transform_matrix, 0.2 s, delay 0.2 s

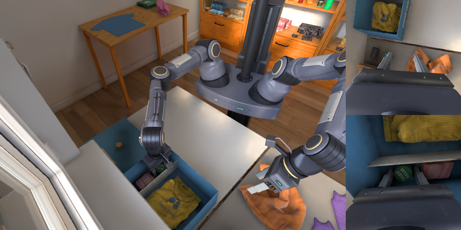R 659 -111 21, -2 0 -100, 97 -25 -2, 58. L 617 246 201, 16 -45 -88, -96 11 -24, 60. Base. Camera 977 216 814, -55 -41 -72, -54 84 -6
right matrix: 0.251 0.968 -0.024 0.659 0.968 -0.251 -0.002 -0.111 -0.008 -0.022 -1.000 0.021; gripper: 0.058
left matrix: -0.206 -0.965 0.164 0.617 -0.886 0.113 -0.449 0.246 0.415 -0.238 -0.878 0.201; gripper: 0.060
base: 0.000 0.000 0.000

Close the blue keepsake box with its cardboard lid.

right matrix: 0.251 0.968 -0.002 0.659 0.968 -0.251 0.002 -0.111 0.001 -0.003 -1.000 0.072
